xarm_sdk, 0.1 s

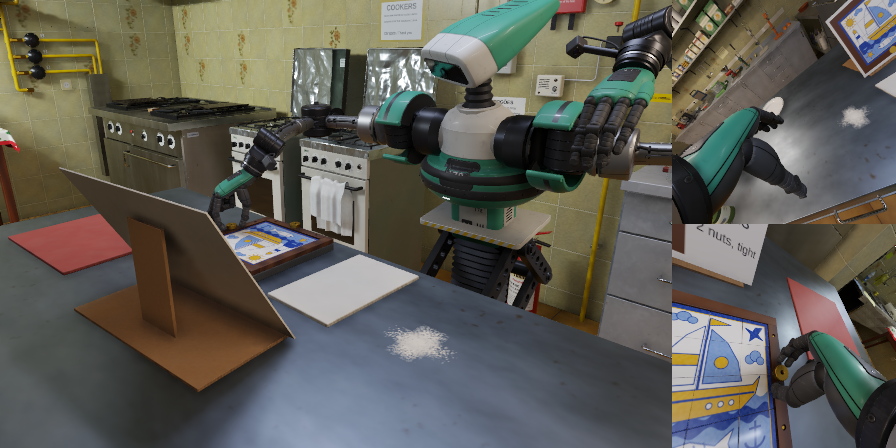R 490 -413 49, 1 -1 -100, 87 -49 2, 34, tips 15 23 124, 24 71 126, 6 72 126, -10 41 61, -22 40 54. L 379 366 307, 16 0 -99, -99 0 -16, 96, tips 15 12 123, 21 -106 124, 4 -106 125, -13 -107 122, -28 -104 102. Base. Camera 1163 598 468, -68 -65 -34, -69 72 -1
right.set_servo_cartesian([490.0, -412.7, 48.7, 179.1, 0.2, 60.7])
right.set_gripper_position(300)
right.move_thumb(14.6, 22.6, 124.1)
right.move_index(23.8, 71.2, 125.5)
right.move_middle(6.1, 71.7, 125.8)
right.move_ring(-9.7, 40.7, 61.1)
right.move_little(-22.0, 40.0, 54.3)
left.set_servo_cartesian([378.8, 365.7, 307.0, -171.0, 0.1, -89.8])
left.set_gripper_position(850)
left.move_thumb(15.0, 12.0, 123.1)
left.move_index(21.1, -105.7, 124.2)
left.move_middle(4.0, -106.2, 125.3)
left.move_ring(-12.5, -106.9, 121.5)
left.move_little(-28.1, -104.4, 102.2)
base.move(0.0, 0.0, 0.0)

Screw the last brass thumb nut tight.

right.set_servo_cartesian([488.4, -413.7, 49.4, 179.0, -0.3, 86.2])
right.set_gripper_position(303)
right.move_thumb(14.7, 22.2, 124.2)
right.move_index(23.8, 71.3, 125.5)
right.move_middle(6.1, 71.5, 125.7)
right.move_ring(-9.8, 40.9, 62.3)
right.move_little(-20.7, 38.7, 59.2)
left.set_servo_cartesian([379.3, 365.9, 306.9, -171.0, 0.1, -89.7])
base.move(0.0, -0.1, 0.0)
